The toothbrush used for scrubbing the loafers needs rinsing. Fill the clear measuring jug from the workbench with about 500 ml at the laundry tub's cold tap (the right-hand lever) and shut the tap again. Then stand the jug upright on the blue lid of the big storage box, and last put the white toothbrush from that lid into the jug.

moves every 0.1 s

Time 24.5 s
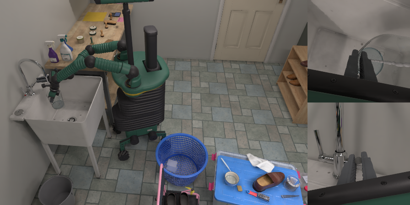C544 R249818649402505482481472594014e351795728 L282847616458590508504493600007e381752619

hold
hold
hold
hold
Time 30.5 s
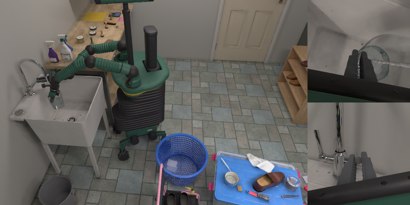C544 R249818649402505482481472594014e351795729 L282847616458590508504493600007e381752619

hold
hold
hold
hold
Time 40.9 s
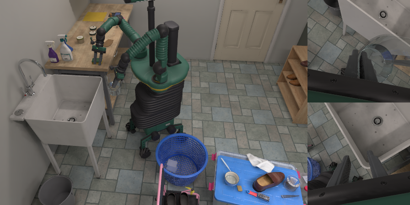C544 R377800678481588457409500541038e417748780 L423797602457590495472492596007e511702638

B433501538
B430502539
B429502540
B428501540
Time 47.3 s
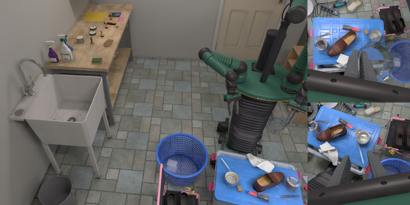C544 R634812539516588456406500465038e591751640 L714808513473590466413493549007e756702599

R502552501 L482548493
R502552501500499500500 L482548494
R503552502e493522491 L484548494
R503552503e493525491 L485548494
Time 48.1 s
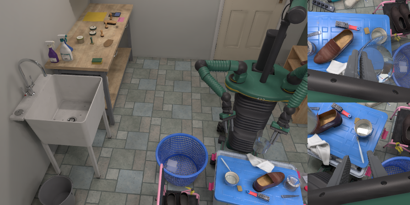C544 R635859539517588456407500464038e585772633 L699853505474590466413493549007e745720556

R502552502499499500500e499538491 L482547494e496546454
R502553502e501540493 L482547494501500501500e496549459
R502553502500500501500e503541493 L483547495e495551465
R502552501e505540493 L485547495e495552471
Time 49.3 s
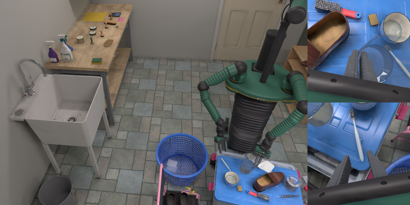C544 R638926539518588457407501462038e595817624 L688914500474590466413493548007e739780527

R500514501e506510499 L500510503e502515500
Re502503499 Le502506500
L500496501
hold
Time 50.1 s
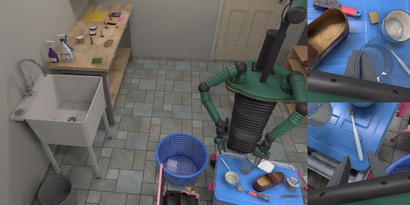C544 R637928539518588457407500463038e597820624 L688916500474590466413493549007e739784527

hold
L500496501
hold
hold
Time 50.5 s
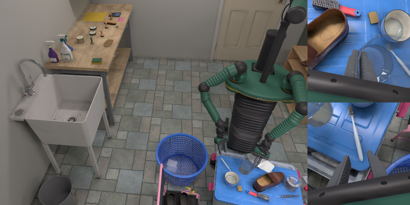C544 R637928539518588457407500463038e597820624 L687916500474590466413493549007e738784527

R502506497 L500498501
R503516494500499500492 L500501501
R505525490 L501504501
R505529488499499501491 L502505501
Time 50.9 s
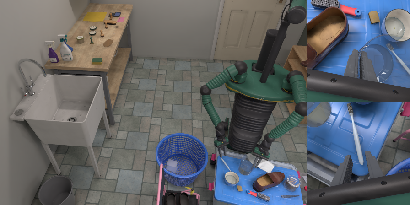C544 R639937536518588457408501461027e600823619 L687918500474590466413493549007e738785528

R505525489 L502505502
R504518492 L501505501
R503511494 L500504501
R502506496 L500502502
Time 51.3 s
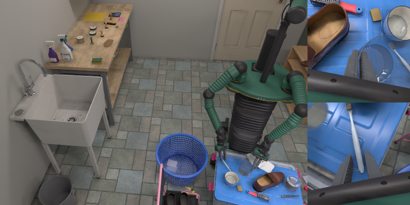C544 R640945532518588457408500461027e606828613 L687921500474590466413493549007e738789528

hold
hold
hold
R500499500500500500473 L500501501500500500525
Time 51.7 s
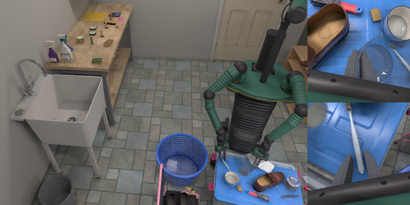C544 R640945532518588456408500461027e606829613 L688921500474590466413493549007e738789528

hold
hold
L501499500
hold
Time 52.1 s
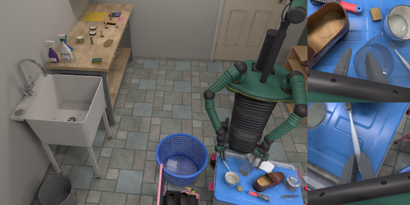C544 R640945532518588457408500461011e606829612 L687922500474591466413493549032e738789528

hold
hold
R500489504501500500500 L504488504
R499479507502501501500 L508476509
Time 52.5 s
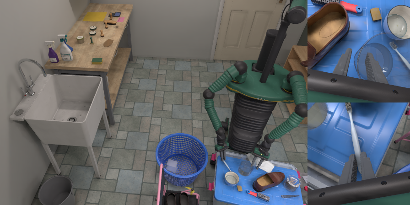C544 R640943533518589457408500461011e605828613 L688919501474590466413493549032e739788528

R499468511504502501500 L513463513
R501460512506504501500 L519456516
R509460508508509501500e490487505 L530458515
R517464502509514501500 L541465511
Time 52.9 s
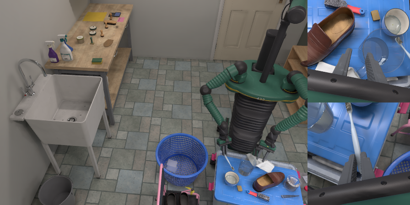C544 R641927537512592464404501471011e599822617 L698903507474590466413493549032e749772526

R522467499509516501500 L549472508
R523468497509516501500 L552476506
R523468497509516501500 L552478505
R523469498509517501500 L551478505
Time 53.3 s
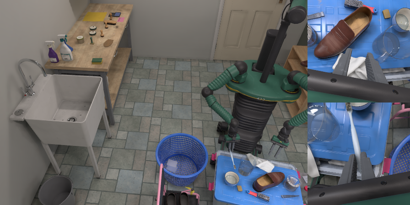C544 R651914535504597474400503495011e601822612 L720892510474590466413493549032e768761529

R523470497509517501500e514504474 L542482505
R522471496509517500500 L530487505
R520473494509516499500 L516493502
R519474492509516498500 L506497501
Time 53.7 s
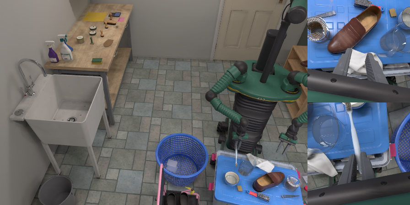C544 R659902533499599487402502520011e607822601 L730888511473590466413493549032e780755534

R518475491509516497500
R516477490508516497500e514491474
R515478489508516496500e512485474
R514478487508516495500e513487476
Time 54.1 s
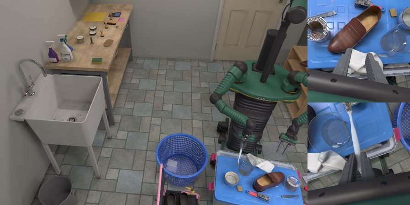C544 R666893528503600499410503543011e613818589 L731888511474590466413493549032e780755534

R514478486507516495500
R515479487507516495500
R515479487507516495500
R514479487507516495500
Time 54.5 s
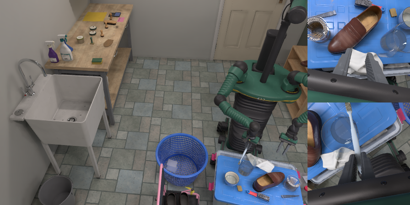C544 R673884522511599509423503564011e619815581 L730888511474590466413493549032e780755534

R514480488507516494500
R514482489507516494500
R513485489506516494500
R512487490505516493500
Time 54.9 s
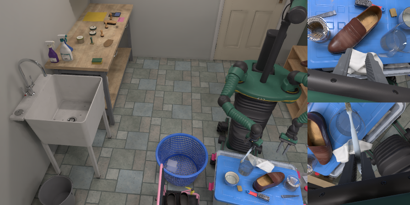C544 R678878517523596515441501580011e625812576 L731888511474590466413493549032e780755534

R511490491504517493500
R510493493504517493500
R509495494503517492500
R509496495502517492500e494503505
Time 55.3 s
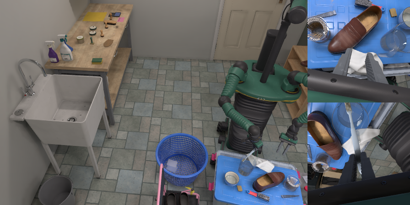C544 R683875514537592513463502593011e626813576 L731888511474590466413493549032e780755534

R508497495502516492500e493503506
R508497494502516492500e493503506
R508498494502517492500e492502507
R508497495502516492500e491500507
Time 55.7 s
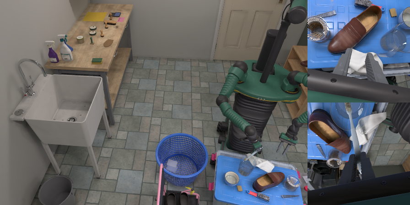C544 R687875511549587506487501599011e622814578 L731888511474590466413493549032e781755534

R506497496502513493500e492500506
R504498497501510495500e494501504
hold
hold
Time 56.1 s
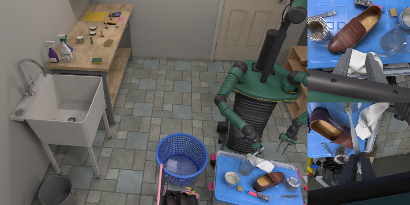C544 R688875509554584501498500600011e619814580 L730888511474590466413493549032e780755534

hold
hold
hold
R499499502
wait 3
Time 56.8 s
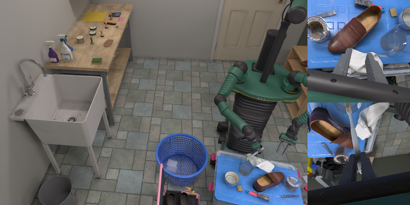C544 R688875510554584501498500600011e619814581 L730888511474590466413493549032e780755534

R499507501e501498498
R499518501e502499498
R498530501e503501498
R498538501e506503497
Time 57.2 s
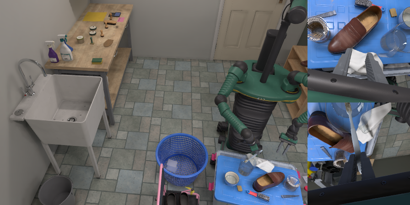C544 R688885510554584501498500600011e620814580 L731888511474590466413493549032e780755534

R497542501e508503496
R497542501500501500500e510501494
R497539502e512501493
R497534501e514503493
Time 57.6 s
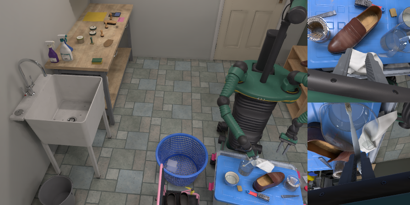C544 R687903510555584502499499600011e624815578 L730888511474590466413493549032e780755534

R498527501499500500500e513503494
R499520501e512502494
R499512500e509501496
R499508501500500500519e508502497
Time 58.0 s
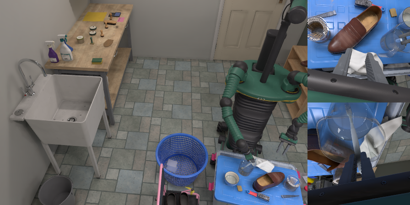C544 R686911510555584501499500600011e629816575 L731888511474590466413493549032e780755534

R500504501
hold
hold
hold
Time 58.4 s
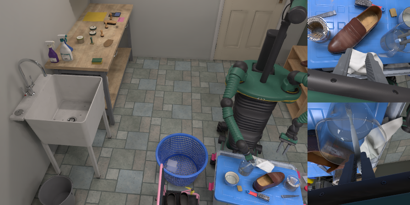C544 R687912510555584501498499600018e631817575 L731888511474590466413493549032e780755534

R499498501
hold
hold
hold
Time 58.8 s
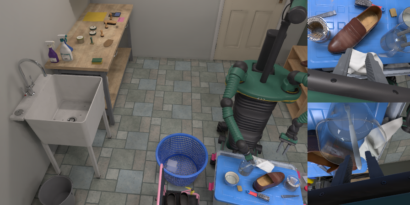C544 R686912510555584501498500600030e630817575 L731888511474590466413493549032e780755534

hold
R493489501
R486477502
R480465506
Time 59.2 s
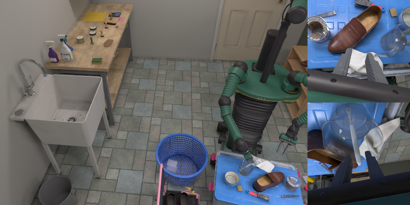C544 R683906510555584501499500600030e626814576 L731888511474590466413493549032e780755534

R477457513500500500500
R477454523
R480456531
R482457535
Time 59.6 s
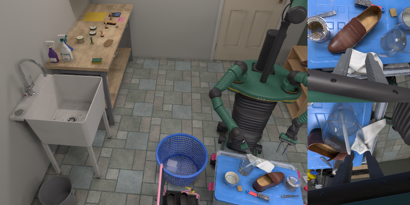C544 R673888520554584500499501600030e608802584 L730888511474590466413493549032e781755534

R483459535
R487466530
R491475522
R495486512
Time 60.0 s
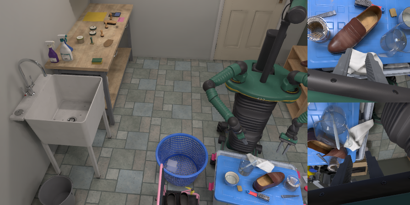C544 R668875531554584500499500600030e597792595 L730888511474590466413493549032e781755534

hold
hold
hold
L500498501
hold
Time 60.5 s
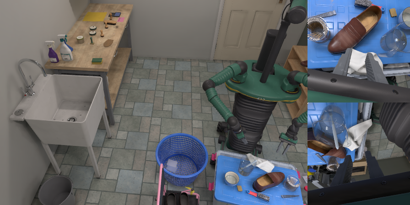C544 R668875531555584501499500600030e597792596 L730888511474590466413493549032e780755534

R501498500
hold
hold
hold
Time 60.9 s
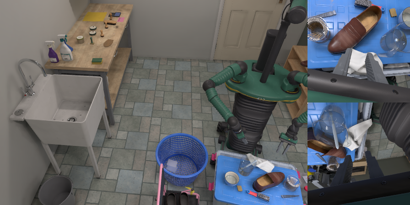C544 R668875531555584501499500600030e597792596 L730888511474590466413493549032e780755534

hold
hold
hold
hold
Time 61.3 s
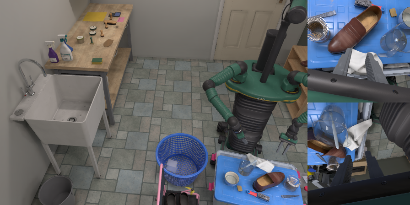C544 R668875531555584501499500600030e597792596 L730888511474590466413493549032e780755534

hold
hold
hold
hold
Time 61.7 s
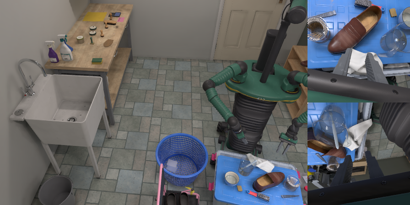C544 R668875531555584501499500600030e597792596 L730888511474590466413493549032e780755534

done
